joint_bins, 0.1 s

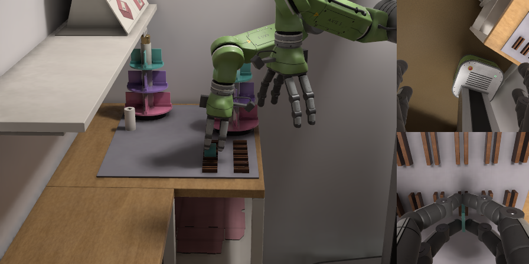R joints -31 24 15 46 146 95 104, 550 56 52, 13 -2 -99, 19 98 0, 0, tips 18 -7 146, 18 6 146, -18 9 146, -18 -8 147. L joints 17 -31 84 60 121 146 -148, 431 302 231, 0 0 -100, 30 -95 0, 126, tips 18 74 147, 18 -74 147, -18 -74 147, -18 74 147. Torso joints 835. Base. Camera 823 1598 721, -14 -92 -37, -99 15 -1

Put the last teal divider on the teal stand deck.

128 124 133 133 125 135 123 0 128 128 128 128 129 128 128 128 128 128 128 128 128 128 128 128 128 128 128 255 128 128 128 128 128 128 128 128 128 128 128 128 128 128 128 128
